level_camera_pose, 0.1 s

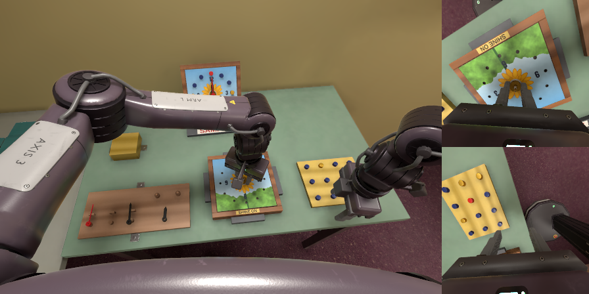R 302 543 186, 0 100 0, -13 0 -99, 60. L 69 613 290, 0 100 0, -90 0 44, 23. Base. Head 0 56. Camera 659, 0 83 56, 100 0 0
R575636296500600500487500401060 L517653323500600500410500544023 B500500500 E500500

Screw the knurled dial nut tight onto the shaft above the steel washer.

L517653323500600500421500561000
